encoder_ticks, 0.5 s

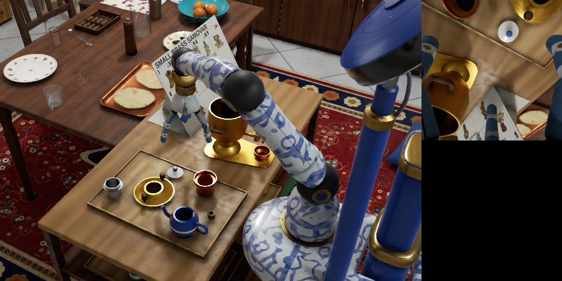R joints -31 34 -60 96 31 69 -34, 508 -92 186, -1 1 -100, 100 -4 -1, 142, tips 0 -79 147, 70 40 147, -70 40 147. Torso joints 490. Base. Camera -138 959 1209, 36 -67 -65, -88 -48 0
1695,2432,1366,3145,2404,2835,1658,142,0,-79,147,70,40,147,-70,40,147,490,0,0,2048

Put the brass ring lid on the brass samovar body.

1609,2519,1428,3145,2476,2758,1741,142,0,-81,147,71,41,147,-71,41,147,490,0,0,2048
